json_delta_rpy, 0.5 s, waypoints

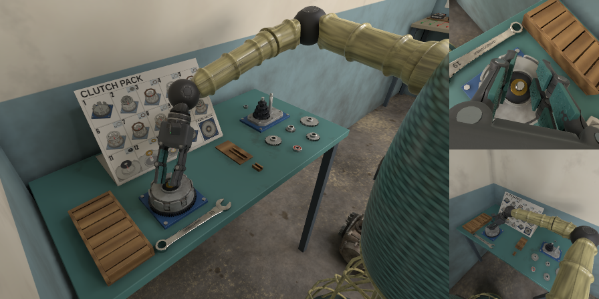R 635 204 96, -29 63 -72, 90 43 1, 31. Base. Camera 179 522 597, 51 -62 -60, -78 -63 -1

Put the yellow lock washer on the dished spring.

{"arm": {"position": {"x": 2.1, "y": -7.5, "z": 19.4}, "rotation": {"roll": 0.4, "pitch": -0.2, "yaw": 0.0}}, "base": {"forward": 0.1, "left": 0.0, "turn_left": 0.0}}
